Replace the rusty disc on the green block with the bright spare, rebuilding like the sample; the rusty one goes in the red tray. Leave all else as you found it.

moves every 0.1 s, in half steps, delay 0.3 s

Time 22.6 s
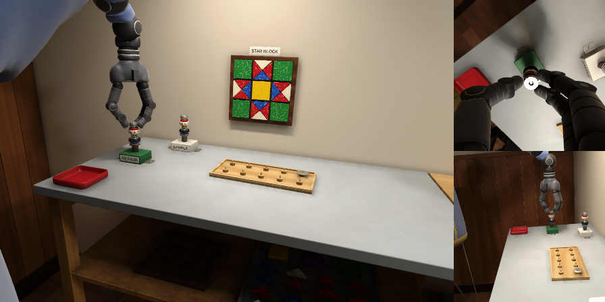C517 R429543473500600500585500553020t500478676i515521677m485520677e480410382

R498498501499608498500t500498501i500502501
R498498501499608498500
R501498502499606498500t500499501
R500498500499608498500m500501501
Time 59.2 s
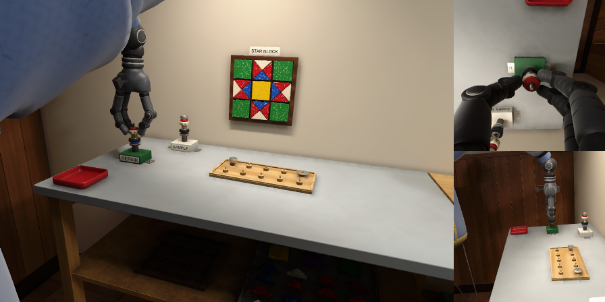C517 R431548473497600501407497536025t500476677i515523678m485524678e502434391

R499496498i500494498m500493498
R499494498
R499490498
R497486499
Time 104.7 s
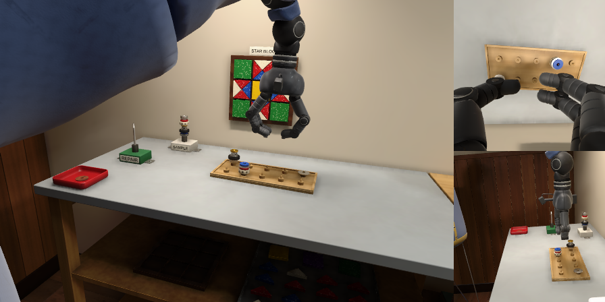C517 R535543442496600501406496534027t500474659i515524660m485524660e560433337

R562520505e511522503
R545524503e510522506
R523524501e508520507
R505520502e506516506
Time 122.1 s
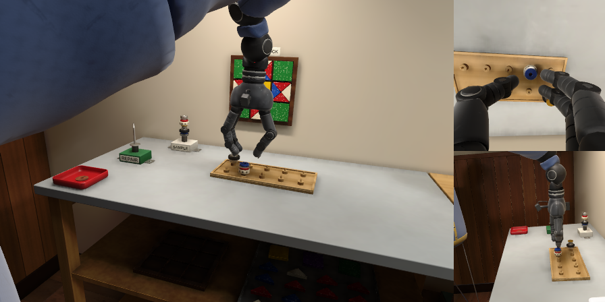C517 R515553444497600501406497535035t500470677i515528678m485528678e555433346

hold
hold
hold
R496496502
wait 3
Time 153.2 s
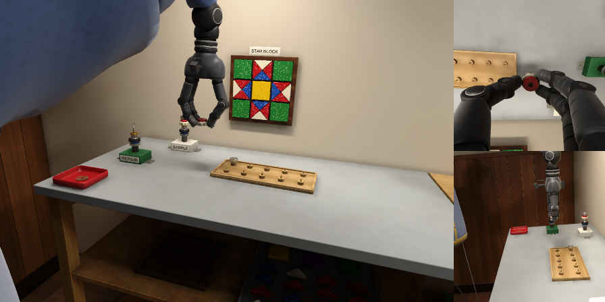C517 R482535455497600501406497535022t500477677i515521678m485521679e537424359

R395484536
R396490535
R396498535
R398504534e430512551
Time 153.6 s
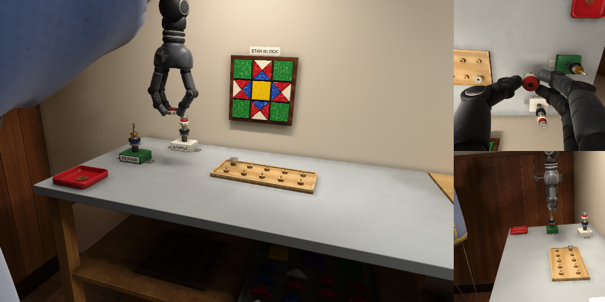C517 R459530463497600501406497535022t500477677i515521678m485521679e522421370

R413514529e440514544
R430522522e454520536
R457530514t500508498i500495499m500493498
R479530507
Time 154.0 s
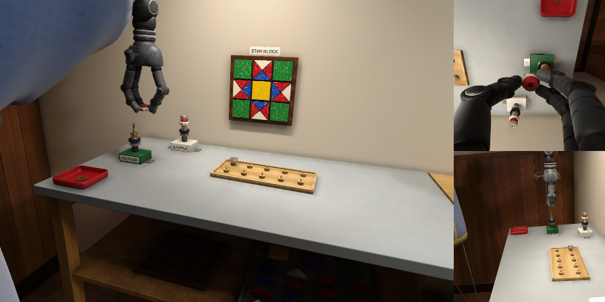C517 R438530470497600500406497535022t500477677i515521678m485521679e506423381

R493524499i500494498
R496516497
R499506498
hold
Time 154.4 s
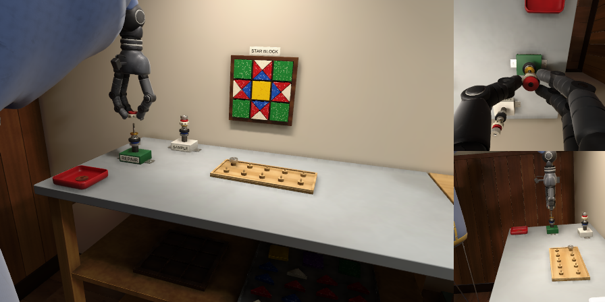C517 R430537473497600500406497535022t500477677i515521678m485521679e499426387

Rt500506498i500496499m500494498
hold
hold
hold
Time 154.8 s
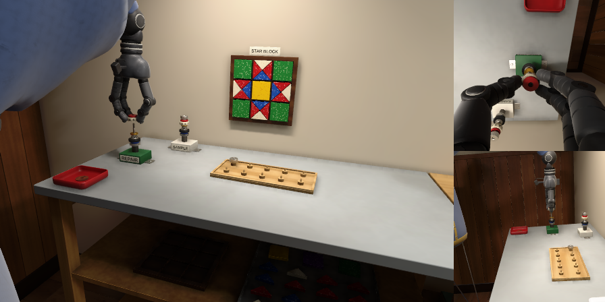C517 R430539473497600501406497535022t500477677i515521678m485521679e500428388

R499498498
R501498497
hold
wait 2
R497504499
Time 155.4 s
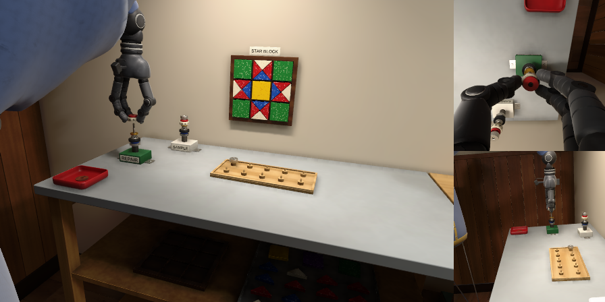C517 R430539473497600501406497535022t500477677i515521678m485521679e500428388

R497512499
R497514499
R499512498
R499512498
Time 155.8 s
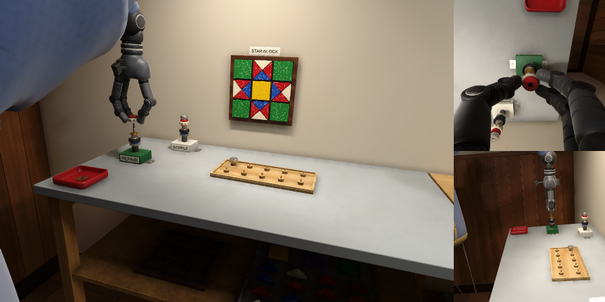C517 R430539473497600501406497535022t500477677i515521678m485521679e500428388

R499512498
R497514499
R497516499
R499518498
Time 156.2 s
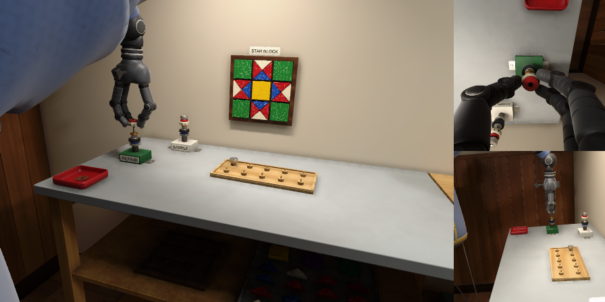C517 R430543473497600501406497535022t500477677i515521678m485521679e501430389

R499518498
R499514498
R499508498
R499502498
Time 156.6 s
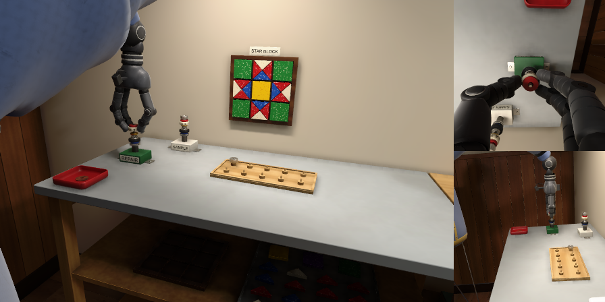C517 R430547473497600501406497535022t500477677i515521678m485521678e501433390

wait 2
Rt500503499i500498499m500497499
Rt500499500i500499500m500499500
Rt500498500i500502500m500501500
Rt500497500i500503500m500503500
Rt500497500i500504500m500504500
Rt500496500i500505500m500507500
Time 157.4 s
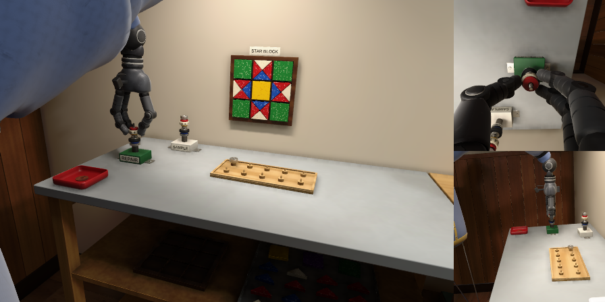C517 R430548473497600501406497535023t500476677i515521678m485521679e502434391

Ri500504500m500505500
Rm500502500
hold
hold
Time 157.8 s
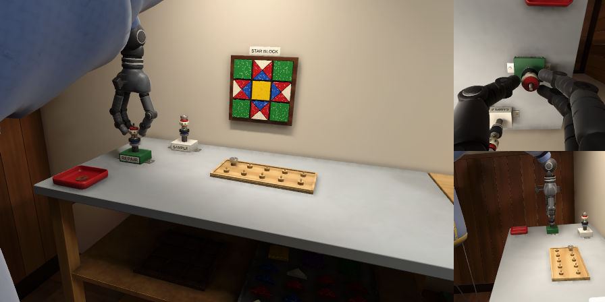C517 R430548473497600501406497535031t500472677i515525678m485526679e502434391

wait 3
R498494501
R498490501
R499486498e496490497
R499478498
R499466498
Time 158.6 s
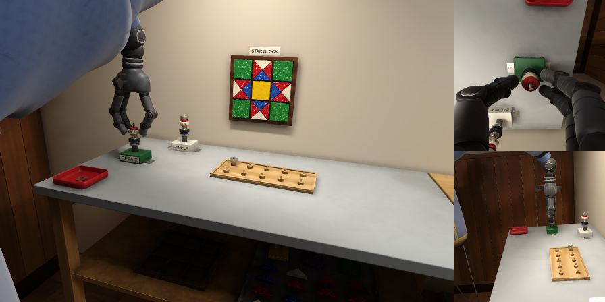C517 R430548473497600501406497535035t500470677i515528678m485528679e502434391

R499456498
R499450498
R508452498
R525458496
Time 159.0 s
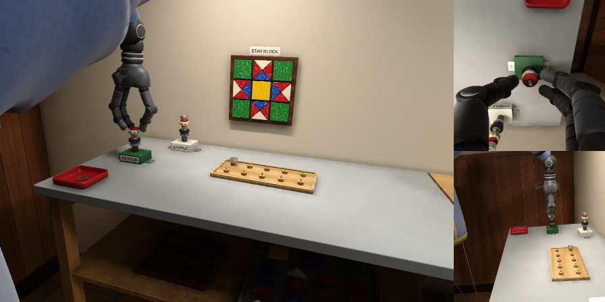C517 R430544473497600501406497535035t500470677i515528678m485528679e501431389

R548468492
R569478488499500498500e534484470
R587488485e545486465
R600496483e555494463
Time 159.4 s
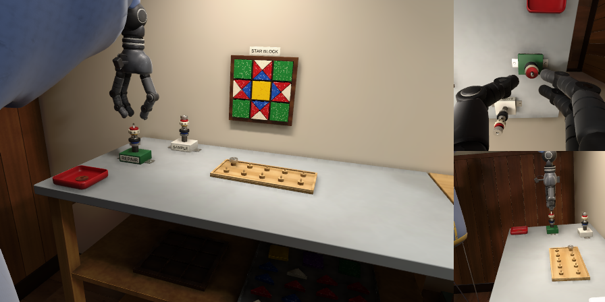C517 R433534473497600501406497535035t500470677i515528678m485528679e502426386

R607504483e562502464
R611510483499500498500
R607516483
R605520484
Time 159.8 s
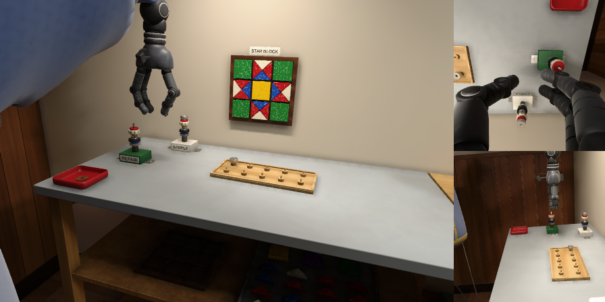C517 R450532470497600501406497535035t500470677i515528678m485528679e511423378

R603526485e552514470
R602532484e547514473
R596540485
R596548485501500497500
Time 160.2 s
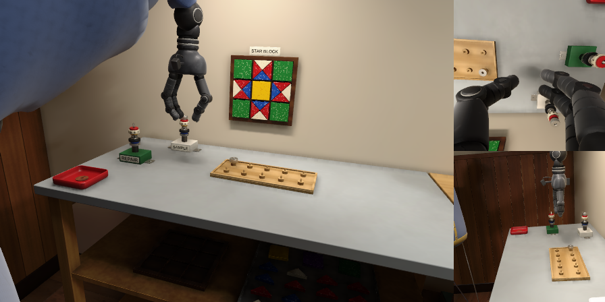C517 R474535467498600500406498535035t500470677i515528678m485528679e525425370

R585554486
R567556489
R548558492498500496500
R526550497e510528510
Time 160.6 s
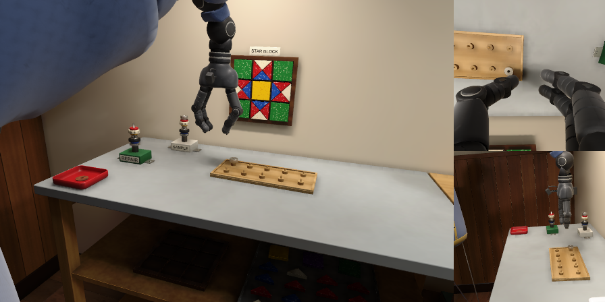C517 R496544464498600500406498535035t500470677i515528678m485528679e536429364

R510540497e506522511
R501526497e506518506
R499514498e503514505
hold
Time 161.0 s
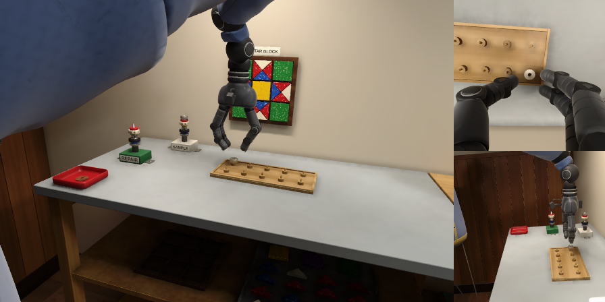C517 R507556463499600499406499535035t500470677i515528678m485528679e542435364

hold
R496498500
hold
hold
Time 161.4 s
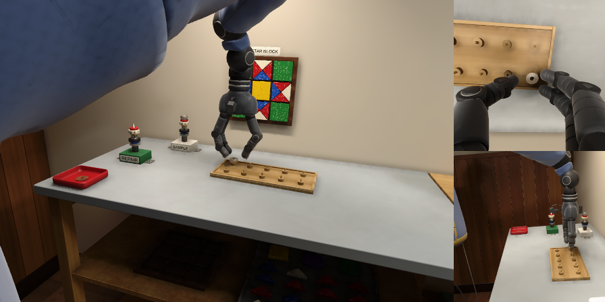C517 R508560462500600500406500535035t500470677i515528678m485528679e542437364

hold
R496498502
hold
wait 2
R497504499t500502499i500499499m500498499
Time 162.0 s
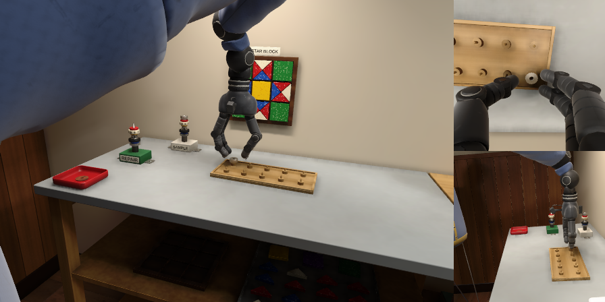C517 R508560462500600500406500535035t500470677i515528678m485528679e542438364

R496510497t500505499i500496499m500496499
R496516497t500502500i500499500m500498500
R497518499t500503499i500498500m500497499
R498516501t500501500i500498500m500498500
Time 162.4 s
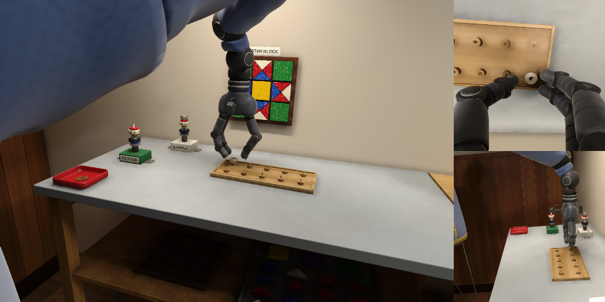C517 R508561463500600500406500535033t500471677i515527678m485527678e542438365

R498510501t500502500i500499500
R497504499t500503500i500498500m500498500
Rt500501500i500499500m500499500
Rt500503499i500497499m500497499
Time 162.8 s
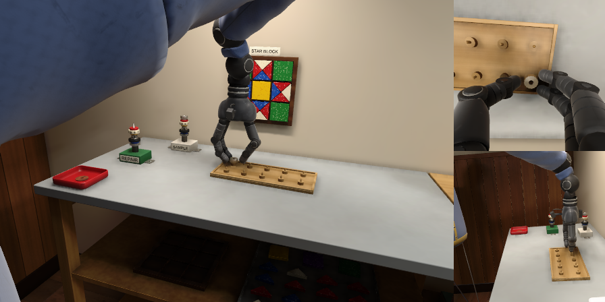C517 R508565463500600500406500535028t500474676i515525678m485524678e543440366

Rt500499500i500500501m500501500
Rt500503501i500497501m500497501
Rt500503501i500497501m500497501
Rt500504500i500495500m500496500
Rt500505500i500494500m500494500
Rt500505500i500494500m500495500
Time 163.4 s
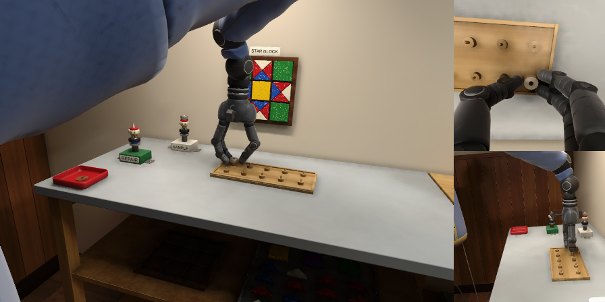C517 R508566462500600500406500535023t500477676i515523678m485522678e543441366

Rt500499500i500494500m500499500
Rt500505498i500496498m500496498
Rt500511495i500493496m500492496
hold
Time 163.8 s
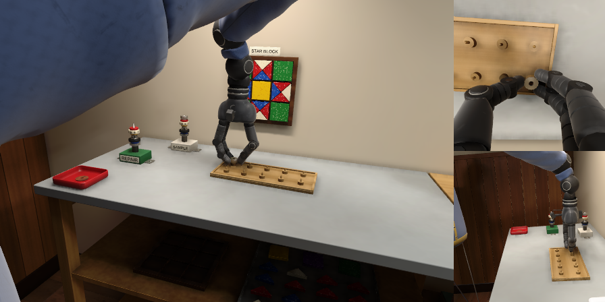C517 R508566462500600500406500535014t500481677i515517679m485518679e543441366

R497494499m500493498
R497490499i500493498
R498486501t500510496
R498482501i500492497m500492497
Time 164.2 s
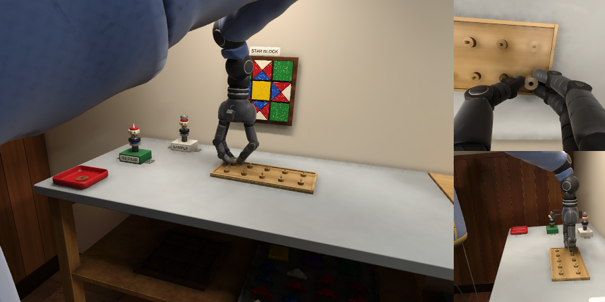C517 R508566462500600500406500535012t500482676i515516678m485516678e543441366

R497474499502492499500t500510496m500491497
R496464500502484499500t500511496
R491458500500474500500e483470498
R488458502498466501500i500491497e477466499
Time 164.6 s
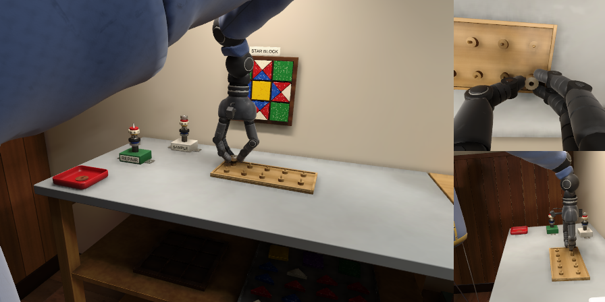C517 R508564462500600500406500535012t500482676i515516678m485517678e543440365

R481460503500464500500e476468502
R479462502500464500500t500513495i500490496m500489496e476472502
R474462503500462500500i500489496
R471466504500462500500
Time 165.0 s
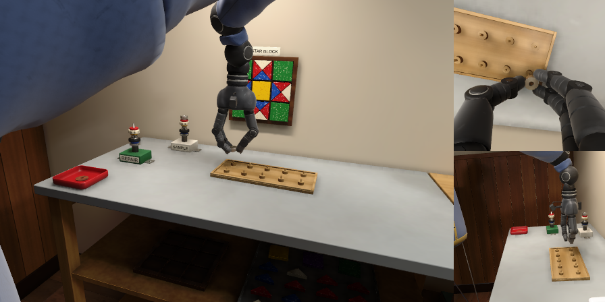C517 R506556463500600500402500517011t500483676i515516678m485517678e540433364

R469468505500464500500t500513495
R466470505500464500500
R465472503500464500500
R463472504500462500500
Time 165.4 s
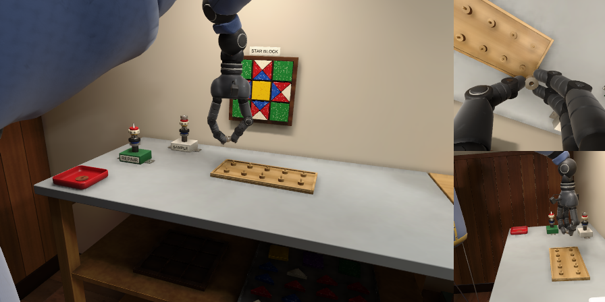C517 R502548463500600500401500490011t500483676i515516678m485517678e535426363

R462476505500462500500e466476509
R463476506500464500500e466476509
R463478506500464500500e468480508
R460480506501462502500e471482509
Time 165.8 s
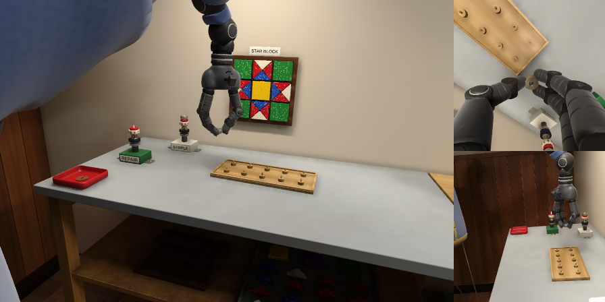C517 R495543464500600500407500463011t500483676i515516678m485517678e529421364

R460480506501462502500e471482509
R462480505500464500500e469484510
R457482505500464500500
R457482505500462500500
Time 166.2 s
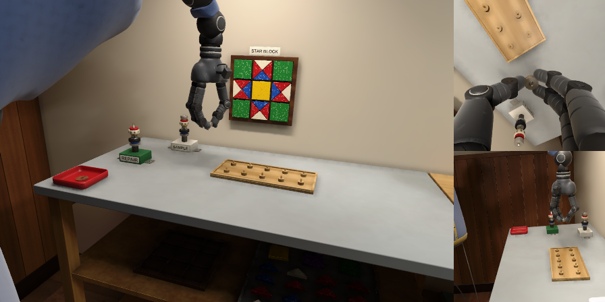C517 R487539465500600500421500439011t500483676i515516678m485517678e521415365

R457484505500462500500
R458484507500464500500
R458484507501464502500
R458486507501462502500
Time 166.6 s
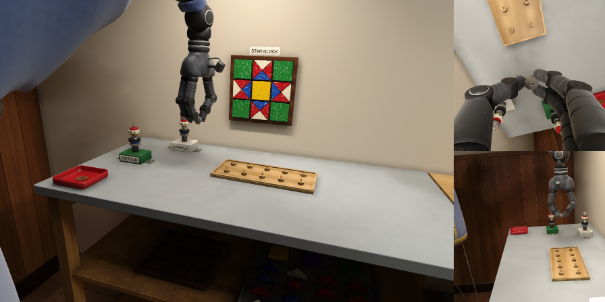C517 R479535466500600500440500420011t500483676i515516678m485517678e514411366

R457488505500462500500
R457488505500464500500
R457488505500464500500e461486507
R457490505501462502500e461486507
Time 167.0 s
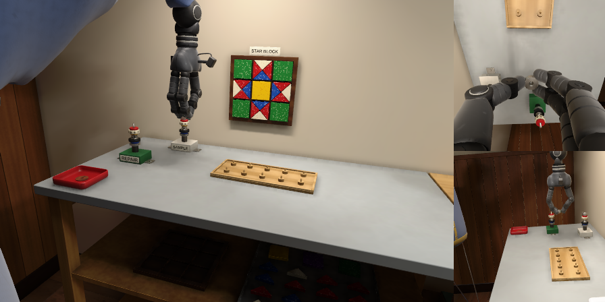C517 R470533468499600500464499407011t500483676i515516678m485517678e508408368

R455490506501462502500e462488509
R457492505502464499500e465492510
R458492507502464499500
R457492505501462502500
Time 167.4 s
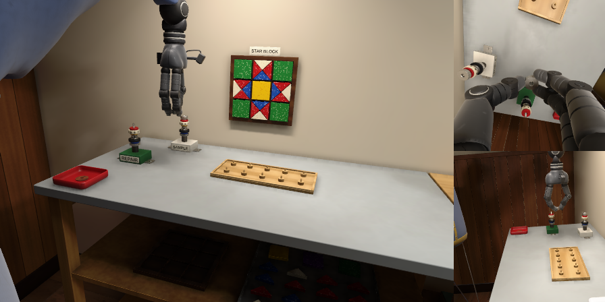C517 R461531469500600499491499400011t500483676i515516678m485517678e499404369

R457494505501462502500
R457496505500462500500
R457498505500464500500
R455498506500464500500
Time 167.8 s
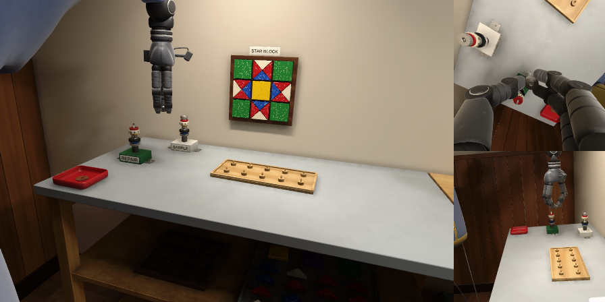C517 R453529470500600500519500402011t500483676i515516678m485517678e491402370

R457498505500464500500
R457500505501462502500m500488495
R457504505501462502500
R459508504501464502500e472508515
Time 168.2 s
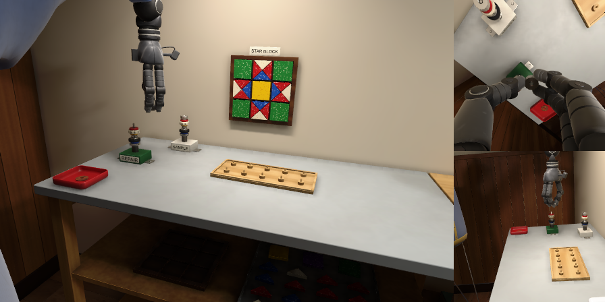C517 R444529472500600500545500411011t500483676i515516678m485517678e483400372

R460512506500464500500e485516522
R463518504501464502500e498526526
R474524503501466502500e507528526
R484528500502470499500e505524522
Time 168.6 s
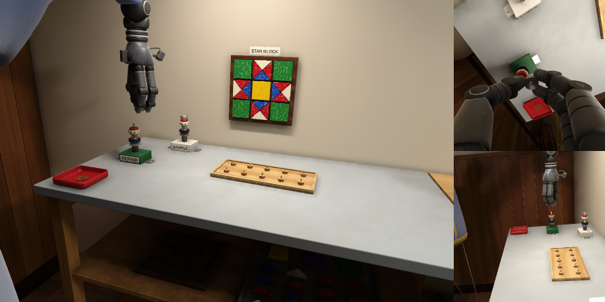C517 R435531473500600499567500426011t500483676i515516678m485516678e476400373

R493522499502482499500e501516515
R496518497
hold
R499500498
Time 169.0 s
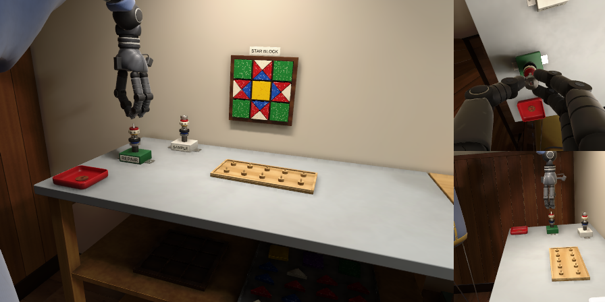C517 R429536474500600500584500445011t500483676i515516678m485516678e475404378

hold
hold
hold
hold
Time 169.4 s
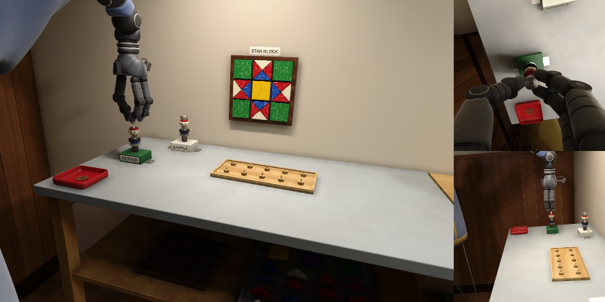C517 R429538474500600500585500447011t500483676i515516678m485516678e475405379

hold
R501498497
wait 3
R500502500
R498506501
R498508501
R497508499
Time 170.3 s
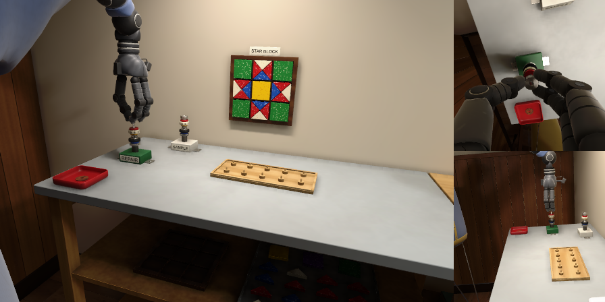C517 R429538473500600500585500447011t500483676i515516678m485516678e476405379

R499510498
R498510496
R499506498
R499504498
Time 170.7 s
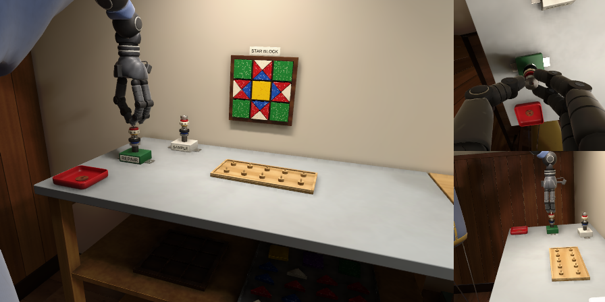C517 R429540474500600500585500447011t500483676i515516678m485516678e476406380

hold
hold
hold
R500498500500510500500t500516493i500488496m500487495
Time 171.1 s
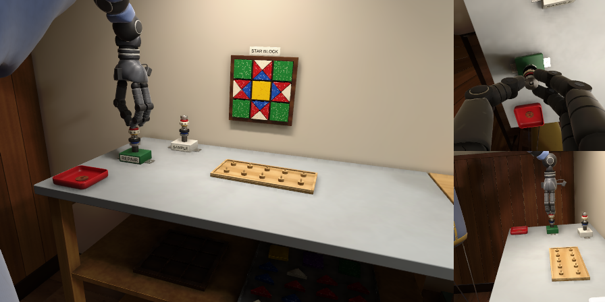C517 R429543474500600500585500447011t500483676i515516678m485516678e476407381

R500498500500526500500t500522490i500484494m500483493
R500498500500548500500i500484493m500482492
R500498500500568500500t500522489i500484493
R503496501500588500500
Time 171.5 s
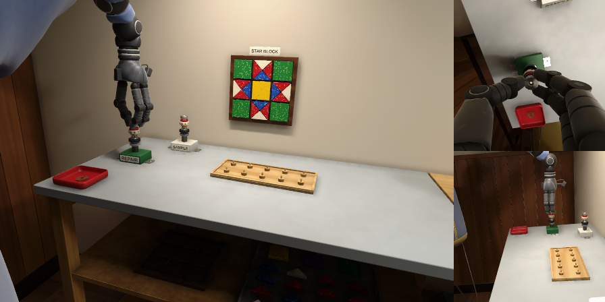C517 R429543474500600500582500443011t500483676i515515678m485516678e476408381

R503496501500600500500
R502498499499606498500t500522490e537538519
R502496499499610498500
R501496497499610498500
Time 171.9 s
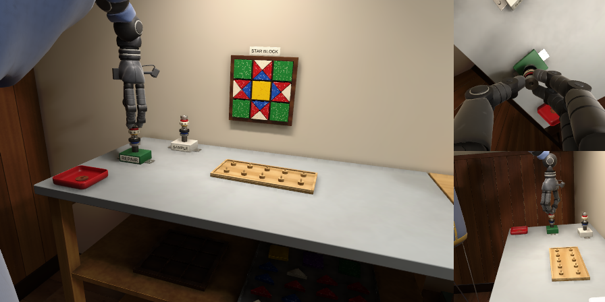C517 R430543474499600500541500409010t500483676i515515678m485516677e483413383

R503496496500608500500
R501496497500606500500e531542515
R501496497499606498500
R500496496499604498500
